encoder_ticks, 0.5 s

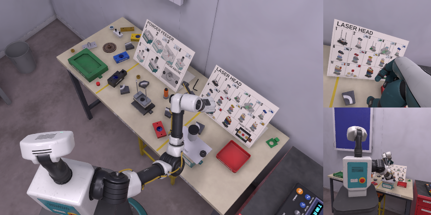R joints 45 33 101 8 -110 50, 526 -462 312, 20 11 -97, 56 -83 2, 21, tips 15 22 124, 15 72 125, 6 43 74, -10 40 66, -21 40 59. Torso joints 390. Base. Camera -279 -430 1503, 54 12 -84, 21 -98 0
2556,2421,3197,2144,792,2621,21,15,22,124,15,72,125,6,43,74,-10,40,66,-21,40,59,390,0,0,2048

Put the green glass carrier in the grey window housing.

2557,2419,3198,2141,790,2619,22,15,21,124,15,72,125,6,43,74,-10,40,66,-21,40,59,390,-27,-90,2082
